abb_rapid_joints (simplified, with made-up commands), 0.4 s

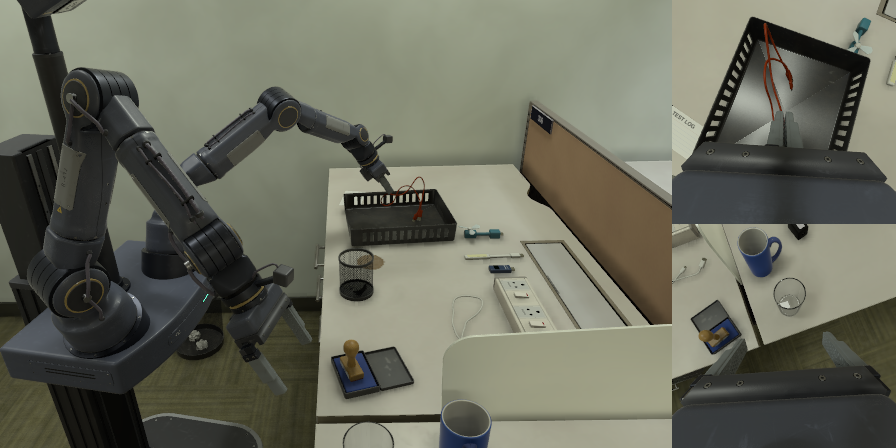R joints -58 35 -78 115 46 26 136, 497 -261 223, 50 -4 -87, -7 -100 0, 110. L joints 27 49 -39 59 41 37 138, 546 677 131, 46 26 -85, 50 -86 1, 2. Torso joints 535. Camera 716 -872 796, -20 87 -45, 98 21 -3
T_ROB_R: MoveAbsJ [-57.8,35.5,-78.1,115.0,45.6,26.4,136.0], v10, fine, tool0;
T_ROB_R: g_MoveTo 110.0;
T_ROB_L: MoveAbsJ [27.0,48.9,-38.6,59.0,40.7,36.7,138.5], v10, fine, tool0;
T_ROB_L: g_MoveTo 2.0;
Set_torso [534.6];

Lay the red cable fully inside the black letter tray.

T_ROB_L: MoveAbsJ [30.7,54.1,-34.6,60.2,43.3,31.3,134.0], v200, fine, tool0;
T_ROB_L: g_MoveTo 0.0;
